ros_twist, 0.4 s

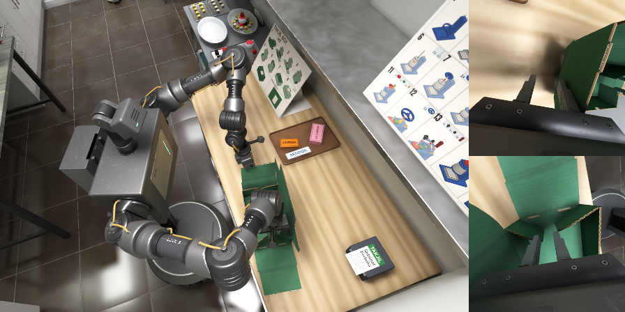R 535 -186 83, 4 0 -100, -99 -16 -4, 27. L 463 78 98, 30 -25 -92, 17 -94 31, 42. Base. Camera 488 -531 1183, -9 53 -84, 100 2 -9

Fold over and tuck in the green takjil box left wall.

right_twist: {linear: {x: 0.000, y: 0.000, z: 0.000}, angular: {x: 0.00, y: 0.00, z: 0.00}}
right_gripper: {position: 0.025}
left_twist: {linear: {x: 0.049, y: -0.115, z: -0.012}, angular: {x: 0.08, y: -0.18, z: 0.05}}
left_gripper: {position: 0.045}
cmd_vel: {linear: {x: 0.000, y: 0.000}, angular: {z: -0.002}}
